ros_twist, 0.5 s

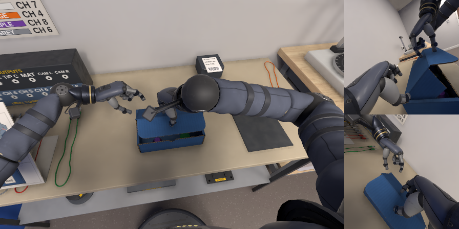R 429 -43 184, 0 4 -100, 94 34 1, 25, tips 15 18 125, 15 73 126, 7 43 74, -10 40 66, -21 39 60. L 527 62 143, -6 -60 -80, -32 77 -55, 36, tips 15 -12 124, 15 -82 125, 6 -44 74, -10 -40 66, -21 -39 59. Camera 122 -11 616, 58 -9 -81, -15 -99 0

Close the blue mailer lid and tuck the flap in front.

right_twist: {linear: {x: 0.002, y: 0.001, z: -0.001}, angular: {x: 0.00, y: 0.00, z: 0.00}}
right_gripper: {position: 0.021}
right_thumb: {thumb_x: -0.001, thumb_y: 0.002, thumb_z: -0.001}
right_index: {index_x: 0.000, index_y: 0.000, index_z: 0.000}
right_middle: {middle_x: 0.000, middle_y: 0.000, middle_z: 0.000}
right_ring: {ring_x: 0.000, ring_y: 0.000, ring_z: 0.000}
right_little: {little_x: 0.000, little_y: 0.000, little_z: 0.000}
left_twist: {linear: {x: 0.036, y: -0.029, z: 0.009}, angular: {x: 0.48, y: -0.40, z: -0.28}}
left_gripper: {position: 0.036}
left_thumb: {thumb_x: 0.000, thumb_y: 0.000, thumb_z: 0.000}
left_index: {index_x: 0.000, index_y: 0.000, index_z: 0.000}
left_middle: {middle_x: 0.000, middle_y: 0.000, middle_z: 0.000}
left_ring: {ring_x: 0.000, ring_y: 0.000, ring_z: 0.000}
left_little: {little_x: 0.000, little_y: 0.000, little_z: 0.000}
